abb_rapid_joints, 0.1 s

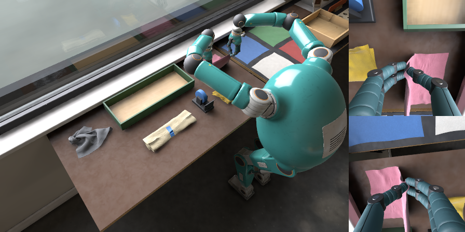R joints 110 56 -70 91 -87 92 61, 556 -137 113, 1 1 -100, -100 2 -1, 0, tips 0 -6 143, 12 6 145, -12 6 145. L joints 123 51 -90 87 -77 80 58, 562 92 107, 1 -1 -100, 100 -3 1, 0, tips 0 8 143, 12 -9 145, -12 -9 145. Torso joints 375. Base. Camera -252 902 1119, 49 -34 -80, -59 -80 -2
T_ROB_R: MoveAbsJ [109.6,56.5,-70.4,91.4,-87.2,91.7,60.7], vmax, fine, tool0;
T_ROB_R: g_MoveTo 0.0;
T_ROB_R: Set_thumb [0.0,-6.3,143.5];
T_ROB_R: Set_index [11.5,5.7,145.5];
T_ROB_R: Set_middle [-11.5,6.4,145.0];
T_ROB_L: MoveAbsJ [123.2,51.2,-90.4,86.7,-76.9,79.6,58.4], vmax, fine, tool0;
T_ROB_L: g_MoveTo 0.0;
T_ROB_L: Set_thumb [0.0,7.7,142.8];
T_ROB_L: Set_index [11.5,-8.7,144.8];
T_ROB_L: Set_middle [-11.5,-9.2,145.1];
Set_torso [375.2];
Set_base [0.0,0.0,0.0];

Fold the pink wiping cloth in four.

T_ROB_R: MoveAbsJ [110.0,58.0,-69.8,95.1,-86.1,92.8,62.6], vmax, fine, tool0;
T_ROB_R: g_MoveTo 0.2;
T_ROB_R: Set_thumb [0.0,-0.3,140.5];
T_ROB_R: Set_index [11.5,0.7,143.4];
T_ROB_R: Set_middle [-11.5,2.0,143.0];
T_ROB_L: MoveAbsJ [123.9,52.2,-90.1,89.2,-76.0,80.4,60.7], vmax, fine, tool0;
T_ROB_L: Set_thumb [0.0,2.6,140.6];
T_ROB_L: Set_index [11.5,-5.9,143.2];
T_ROB_L: Set_middle [-11.5,-4.2,143.1];
Set_base [0.1,0.0,0.0];
